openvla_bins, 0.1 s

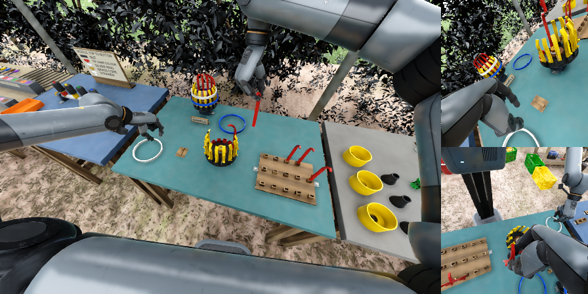R 122 -169 478, 49 53 70, -79 61 9, 0, tips 16 37 123, 24 53 125, 6 44 64, -14 42 57. L -278 -50 626, 0 61 79, -64 61 -47, 10, tips 17 -27 124, 25 -65 125, 6 -44 75, -13 -40 66. Base. Camera 620, 0 -61 -79

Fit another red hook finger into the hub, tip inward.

113 120 122 128 133 134 0 128 128 128 128 128 128 128 128 128 128 128 128 128 128 128 128 128 128 27 128 128 128 128 128 128 128 128 128 128 128 128 128 128 128
